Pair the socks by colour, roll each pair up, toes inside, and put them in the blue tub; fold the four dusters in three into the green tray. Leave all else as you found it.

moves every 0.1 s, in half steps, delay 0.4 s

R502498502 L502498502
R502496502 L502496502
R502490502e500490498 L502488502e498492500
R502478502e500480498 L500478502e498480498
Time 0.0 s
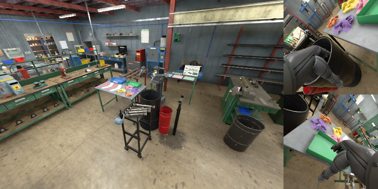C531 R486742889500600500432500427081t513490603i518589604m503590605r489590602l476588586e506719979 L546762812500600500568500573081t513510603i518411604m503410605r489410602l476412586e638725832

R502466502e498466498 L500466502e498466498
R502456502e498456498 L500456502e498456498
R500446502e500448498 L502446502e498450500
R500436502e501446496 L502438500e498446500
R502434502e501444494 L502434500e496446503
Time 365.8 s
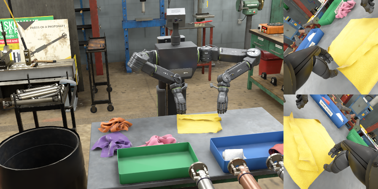C522 R553711702499600504528504404030t513518604i517561605m503561605r489561602l477563591e487627699 L611711698501600503530497595030t513482604i517439605m503440605r489439602l477437592e677645761

B469500499
B482500500
hold
hold
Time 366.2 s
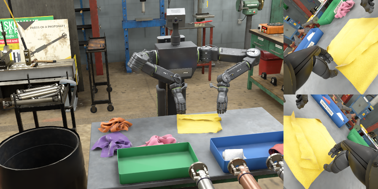C522 R553712705499600504528504404030t513518604i517561605m503561605r489561602l477563591e486627703 L611712701501600504530496595030t513482604i517439605m503440605r489439602l477437592e677645765

hold
hold
hold
hold
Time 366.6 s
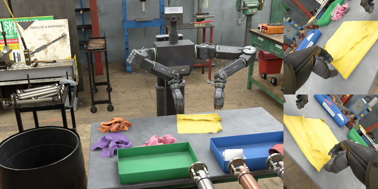C522 R551710717499600503528503404030t513518604i517561605m503561605r489561602l477563591e485627711 L609710713501600502530497595030t513482604i517439605m503440605r489439602l477437592e676645773

hold
hold
R499510506498504499500t500501500r500499500l500499500e517504497 L495508511497496501500
R499518515494510499500t500506500i500498500m500498500e530512493 L490518524493492501500
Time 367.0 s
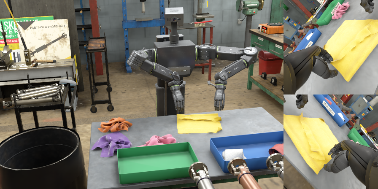C522 R551711715499600504528504404030t513518604i517561605m503561605r489561602l477563591e485627711 L610711711501600503530497595030t513482604i517439605m503440605r489439602l477437592e676645773

R498530521490514497500t500501500i500499500m500499500e551516491 L489530532490488502500
R499538520487518498500t500499500e564522491 L489538532489486504500
R500544518488518497500e571522492 L490544529489486504500
R499546515490516497500e577518497 L493546523492488503500
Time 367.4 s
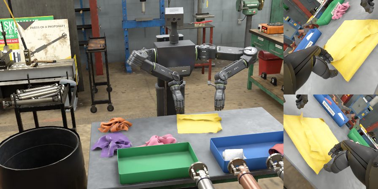C522 R552712715499600503527503404029t513519604i517561605m503561605r489561602l477562591e487628711 L609712711501600502529497596030t513482604i517439605m503440605r489439602l477437592e676646774

R497546514492512498500e572512499 L494544517493490501500
R497540512494510499500e565508503 L497540512496492500500
R497526505e541504502 L496526507
R498512504
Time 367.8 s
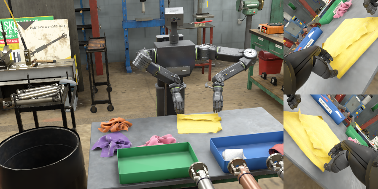C522 R552717718500600497518497402028t513519604i517560605m503560605r489560602l477562591e495630709 L608718716499600497522503598030t513482604i517439605m503440605r489439602l477437592e676649775

hold
hold
hold
hold
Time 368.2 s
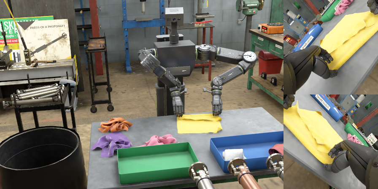C522 R552725719501600493512493401028t512519604i517560605m503560605r489560602l477562591e506632709 L607725718499600494517506598030t513482604i517439605m503440605r489439602l477437592e675653774

L499500502
R497502501 L499502502
L499504502
R497502501 L497506501
hold
R499502502 L497504501
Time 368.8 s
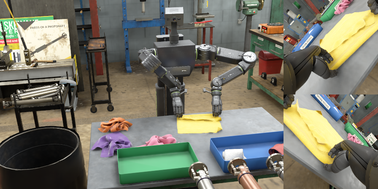C522 R552725719501600493512493401028t512519604i517560605m503560605r489560602l477562591e507632709 L607725718499600494516506598030t513482604i517439605m503440605r489439602l477437592e675654773

hold
hold
Lt501500501
hold
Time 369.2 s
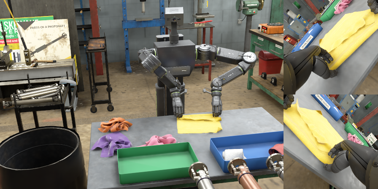C522 R552726719501600493512493401028t513519604i517560605m503560605r489560602l477562591e507632709 L607726718499600494516506598030t512482604i517439605m503440605r489439602l477437592e675654773

hold
hold
R497502501 L499502502
hold
R497504501
Rt500500501 Lt501500500
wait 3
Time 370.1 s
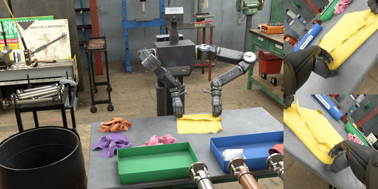C522 R552726719501600493512493401028t513519604i517560605m503560605r489560602l477562591e507633709 L607726718499600494517506598030t512481605i517439605m503440605r489439602l477437592e675654773

hold
R498504499t500506500i500496500m500495500r500495500l500494500 Lt501495500i500503501m500505500r500505500l500505500
Lt500495500
R498502499t500506499i500496500m500495500r500495500l500494500 Lt500495500i501504500m500505500r500505500l500505500
Rt500508499i500496500m500495500r500495500l501495500 Lt500494500i501506500m500505500r500505500l500505500
R498504499i500496500m500495500r500495500l501495500 Li500506500m500505500r500505500l500505500
Ri500496500m500494500r500495500l500495500 Lt500494500i500505500m500505500r500505500l500505500
Rt500504500i500495500m500494500r500495500l500496500 Lt500493500i500506500m500505500r500505500l500505500
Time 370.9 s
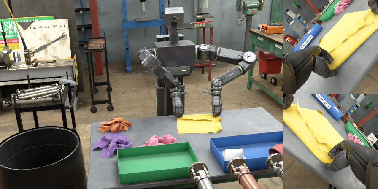C522 R552726720501600494512494401023t513521605i517557605m503556605r489557602l476557591e507633709 L607726718499600494517506598025t512480605i517441606m503443605r489443602l477441592e675654773

Rt500504500i500495500m500495500r500495500l500496500 Lt500493500i500506500m500505500r500505500l500505500
Rt500505500i500495500m500494500r500495500l500495500 Lt500492499i500506500m500505500r500505500l500505500
Rt500506500i500495500m500494500r500495500 Lt500490499i500507500m500506500r500505500l500505500
Rt500507499i500495500m500494499r500495500l500495500 Lt500492499i500508499m500507499r500505500l500505500
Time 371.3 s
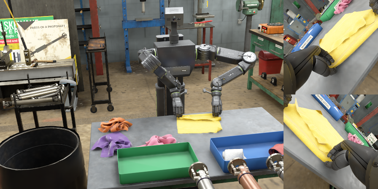C522 R552726719501600493512493401012t513527605i517552605m503551605r489551602l477551591e507633709 L607726718499600494517506598016t512476605i518448606m503449605r489449602l477447592e675654773

Rt499508499i500494499m500500499r500495500l500495500 Lt500496499i500508498m500507499r500505500l501505500
Rt499508499i500494499r500495500l500495500 L499502502t500491498i499505499m500503499r500506500l501506500
Rt499503499i500494499 Lt500484495i499506497m501503498
Rt499506498i500497499m500499500 Lt501478493i499508497m501504498
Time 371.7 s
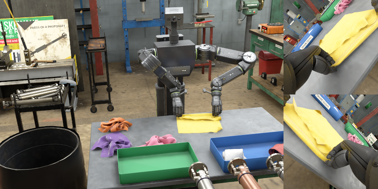C522 R552726719501600493512493401004t513529605i517547606m503545606r489545602l477546592e507633709 L607726718499600494517506598007t513473606i518453606m503453606r489455602l476453592e675654773

Rt500512496i499494498m500496499 L499504502t501478492i499510496
Rt501518494i499491497m500495499 Lm500505498
Rt501520492i499490496m500495498
hold
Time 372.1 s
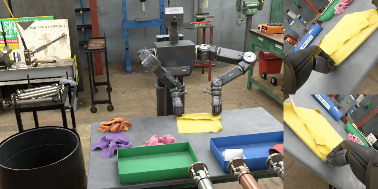C522 R552726719501600493512493401000t513532606i518544606m503545605r489539602l476540592e507633709 L607726718499600494516507598002t513471606i518457606m503457606r489461603l477459592e675654773

Rt501520492i499490496 L499502502
R497502501m501496498
hold
R497504501 L499504502
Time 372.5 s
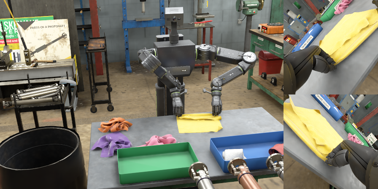C522 R552726719501600493512493401000t514533606i518543606m503544605r489538602l476540592e507633709 L607726718499600493516507598000t514469606i518457606m503457606r489462603l477460592e675654773

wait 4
L499502502
hold
L499504502
hold
hold
R498486495500498500500 L498488495497498501500
R498468486497496501500 L499470488
R500452478496492500500e479452507 L499454479496500500500
R498444472496492500500e475440510 L497444474496502500500
R497442465496490500500e469436514 L498440468496502500500
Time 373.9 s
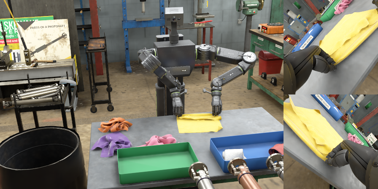C522 R552726719501600493512493401000t514533605i518544606m503543605r489538602l476540592e507633709 L607726718499600493516507598000t514469606i518457606m503457606r489462603l477460592e675654773

R497440456496490500500e457438515 L497438461495502502500
R497440447494490499500e444450515 L496440454495502502500
R496438440495490497500e430462515 L496438449493504501500
R496436436495490497500e431464518 L495436446494504499500
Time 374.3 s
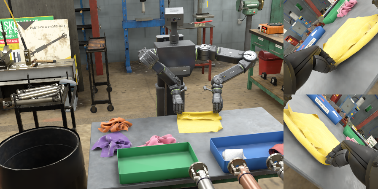C522 R552718715501600491516491402000t514534605i518544606m503543605r489538602l476540592e504626710 L607718714498600491516509598000t514469606i518457606m503457606r489462602l477460592e675652774

R497436434493488496500e437464520 L496434445493504501500
R496436436490488497500e435478519 L496436445493504501500
R497438438490488497500e429500514 L497438447490504502500
R496440440490490497500e429510512 L498440450490502502500
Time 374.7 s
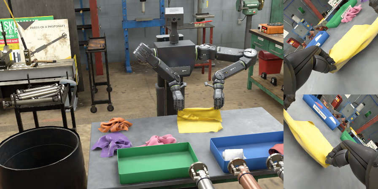C522 R552708706502599489522488403000t514534605i518544606m503543605r489538602l476540592e495617713 L607708706497599488518512598000t514469606i518457606m503457606r489462602l477460592e675648772

R495444442490490497500e443506512 L497442452490502502500
R496448445491490496500e452504512 L496446454490502502500
R497450447491490496500e459506511 L496452458490502502500
R498456454493490496500e466506510 L498458463490502502500
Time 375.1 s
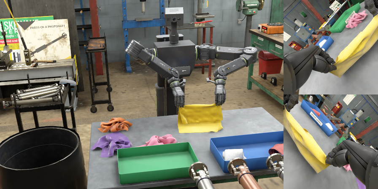C522 R552697694504599484528484405000t514534605i518544606m503543605r489538602l476540592e484612716 L607697696496599484520516597000t514469606i518457606m503457606r489462602l477460592e674643769

R497462461493492496500e478500509 L498464468493502501500
R497476474e488498505 L499474479
Re496498503
hold
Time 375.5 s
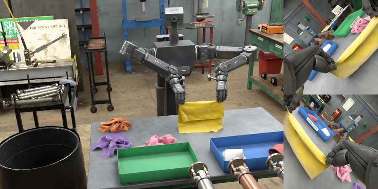C522 R551688684507598480533479408000t514534605i518544606m503543605r489538602l476540592e474613718 L606688687495598479521522595000t514469606i518456606m503457606r489462602l477460592e673640766

R499498502 L499498502
hold
hold
hold
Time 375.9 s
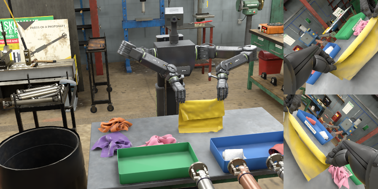C522 R551684679509597478536476410000t514534605i518544606m503543605r489538602l476540592e471613720 L606684684494597477522524595000t514469606i518456606m503457606r489462602l477460592e672638764

hold
hold
hold
hold
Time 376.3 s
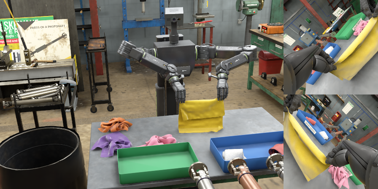C522 R551684680509597478536476410000t514534605i518544606m503543605r489538602l476540592e471613720 L606684684494597477522524595000t514469606i518456606m503457606r489462602l477460592e672639764

hold
hold
hold
hold
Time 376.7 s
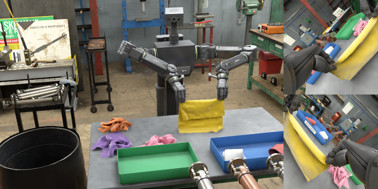C522 R551684680509597478536476410000t514534605i518544606m503543605r489538602l476540592e471613720 L606684684494597477522524595000t514469606i518456606m503457606r489462602l477460592e672639764

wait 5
R499476493496496498500 L498476504496496500500
R499454484490490497500 L496454505490492502500
R498430472487486496500 L492430507486488502500
R498418468486484493500 L488416510483486503500
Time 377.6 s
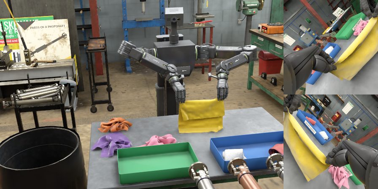C522 R551684680509597478536476410000t514534605i518544606m503543605r489538602l476540592e471613720 L606684684494597477522524595000t514469606i518456606m503457606r489462602l477460592e672639764

R500408460484482492500e473474527 L487408509481482502500e495470496
R498404454482480491500e475474528 L485404508481480502500
R498400450481476489500e475476528 L480400508479478501500
R497402447482474487500e477482524 L478402509479476501500
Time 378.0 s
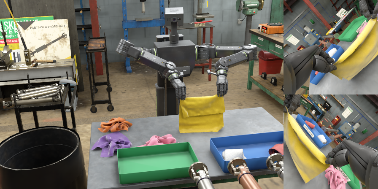C522 R551676676512596473540471413000t514534605i518544606m503543605r489538602l476540592e469611722 L606676684495596471517530594000t514469606i518456606m503457606r489462602l477460592e672637765

R496404449482474487500e483484521 L474406507480476499500
R496412449484476488500e492482516 L472414507480478499500e468442469
R496422454486478489500e503480512 L472424507483480498500e465434472
R497434461487480489500e511478510 L475434506485482499500e466434479
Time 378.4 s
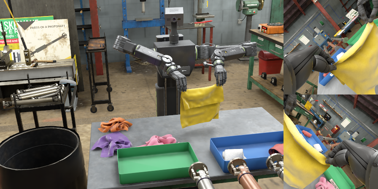C522 R552660668521592466549460422000t514534605i518544606m503543605r489538602l476540592e464606726 L603660685498592460505540591000t513469606i518456606m503457606r489462602l477460592e671632764

R499456475490488493500 L482456505489488499500e476454486
hold
hold
hold
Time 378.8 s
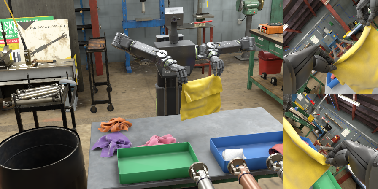C522 R552645659532587462556451434000t514534605i518544606m503543605r489538602l476540592e463602730 L599645685504587450494550586000t513469605i518456606m503457606r489462602l477460592e666623759

hold
R498498504
hold
hold
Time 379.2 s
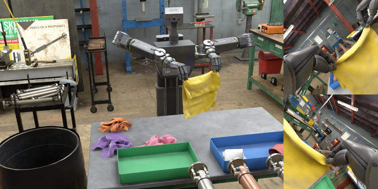C522 R552641656536585461558447438000t514534605i518544606m503543605r489538602l476540592e463601731 L597641685506585447490553584000t513469605i518456606m503457606r489462602l477460592e663617757

hold
hold
hold
R501498503
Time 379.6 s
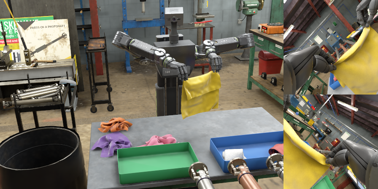C522 R552641656536585461557447438000t514534605i518544606m503543605r489538602l476540592e463601731 L597641685506585447490553584000t513469605i518456606m503457606r489462602l477460592e663617757

hold
hold
hold
hold
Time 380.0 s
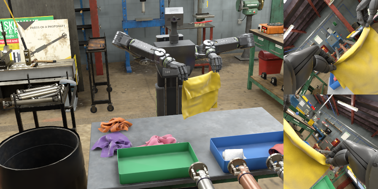C522 R552641656536585461557447438000t514534605i518544606m503543605r489538602l476540592e463601731 L597641685506585447491553584000t513469605i518456606m503457606r489462602l477460592e663617757

hold
hold
hold
hold
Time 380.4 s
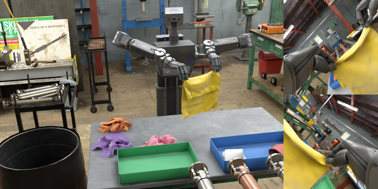C522 R552641656536585461557447438000t514534605i518544606m503543605r489538602l476540592e463601731 L597641685506585447491553584000t513469605i518456606m503457606r489462602l477460592e663617757

hold
hold
hold
hold
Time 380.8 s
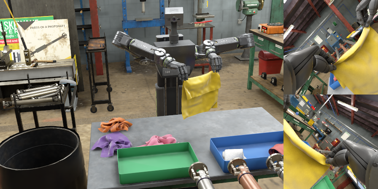C522 R552641656536585461557447438000t514534605i518544606m503543605r489538602l476540592e463601731 L597641685506585447491553584000t513469605i518456606m503457606r489462602l477460592e663617757

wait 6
B504496500
B511488500
B519479500
B527472500
R491504496 B534465500
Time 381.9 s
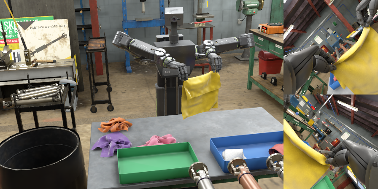C522 R552641656536585461557447438000t514534605i518544606m503543605r489538602l476540592e463601731 L597641685506585447491553584000t513469605i518456606m503457606r489462602l477460592e663617757

B539459500
B543455500
B546452500
B547451500
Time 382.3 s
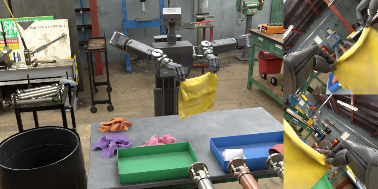C522 R546641648535585461558447438000t514534605i518544606m503543605r489538602l476540592e457601723 L591641678506585447490553584000t513469605i518456606m503457606r489462602l477460592e656617749

B546451500
B545453500
B542456500
B537462500
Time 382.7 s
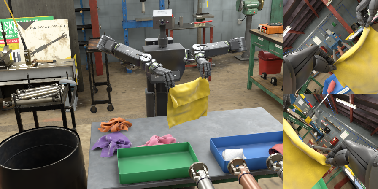C522 R529641628536585461558447438000t514534605i518544606m503543605r489538602l476540592e440601703 L575641658506585447490553584000t513469605i518456606m503457606r489462602l477460592e640617729

B530468500
B524475500
B516483500
B508491500
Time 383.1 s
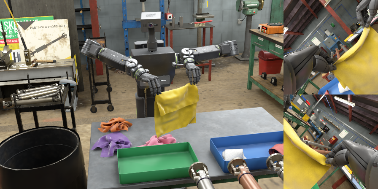C522 R511641607536585461557447438000t514534605i518544606m503543605r489538602l476540592e422601682 L556641636506585447491553584000t513469605i518456606m503457606r489462602l477460592e623617708

hold
hold
hold
hold
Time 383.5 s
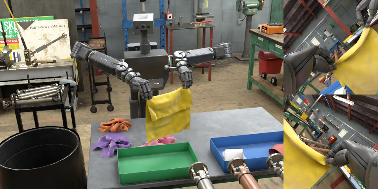C522 R501641595536585461557447438000t514534605i518544606m503543605r489538602l476540592e413601670 L546641624507585447491553584000t513469605i518456606m503457606r489462602l477460592e613617697

hold
hold
hold
hold
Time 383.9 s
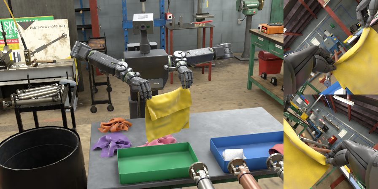C522 R501641595536585461558447438000t514534605i518544606m503543605r489538602l476540592e412601670 L547641625506585447490553584000t513469605i518456606m503457606r489462602l477460592e612617696

hold
hold
hold
R499500502
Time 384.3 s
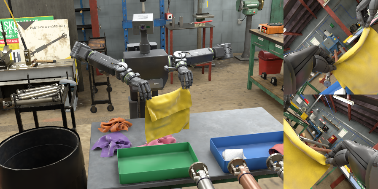C522 R501641595536585461557447438000t514534605i518544606m503543605r489538602l476540592e412601669 L546641624506585447491553584000t513469605i518456606m503457606r489462602l477460592e612617696

hold
hold
hold
hold
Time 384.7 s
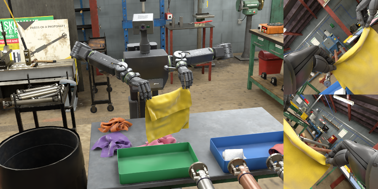C522 R501641595536585461557447438000t514534605i518544606m503543605r489538602l476540592e412601669 L546641624506585447490553584000t513469605i518456606m503457606r489462602l477460592e612617696

hold
hold
hold
hold
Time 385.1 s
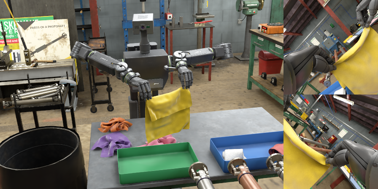C522 R501641595536585461558447438000t514534605i518544606m503543605r489538602l476540592e412601669 L546641624506585447490553584000t513469605i518456606m503457606r489462602l477460592e612617696

hold
hold
R492498489500504500500 L497500483500506500500e498498499
R485498477500510500500 L496500462500512500500e497500496
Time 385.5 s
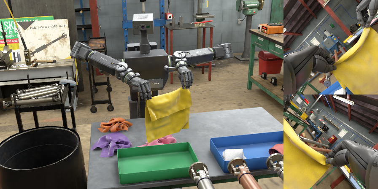C522 R501641595536585461557447438000t514534605i518544606m503543605r489538602l476540592e412601669 L546641624506585447490553584000t513469605i518456606m503457606r489462602l477460592e612617696

R479500465498516499500 L493500441498518499500e498508490
R477502460498518499500 L493498432497522501500e495512487
R473502456498520499500 L493500423497526501500e494514484
R470502452498522499500 L491500418497528501500
R471502450498524499500 L491500413497530501500
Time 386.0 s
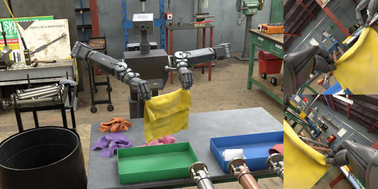C522 R499641592534585460555447436000t514534605i518544606m503543605r489538602l476540592e413601669 L546641620504585447494553585000t513469605i518456606m503457606r489462602l477460592e612617696

R471502446498524499500 L490502411497530501500
R472504444498522499500 L489504408496524503500
R472506444498518499500 L487508407495516502500e463508453
R473514447496514498500 L485514408
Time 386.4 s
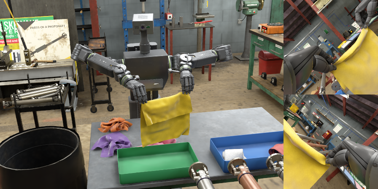C522 R495642584530584455547446430000t514534605i518544606m503543605r489538602l476540592e413603667 L544642606496585447506553584000t513469605i518456606m503457606r489462602l477460592e611619693

R473520447496510498500 L483520412496500500500
R474530449496508498500 L483528416496494500500
R477534451496508498500 L483532421495492502500
R479536456496508498500 L485536426495492502500
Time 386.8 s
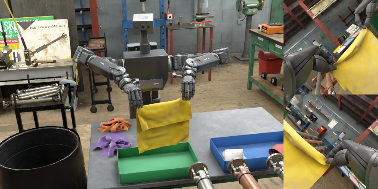C522 R490643574525584452538446425000t514534605i518544606m503543605r489538602l476540592e415606664 L542643590489584447517554582000t513469605i518456606m503457606r489462602l477460592e607621687

R482536460496506500500 L486538433496494500500e446526456
R484534465496506500500 L487536440496494500500
R488530470 L489530450
R494520481498504499500 L492520467497496501500
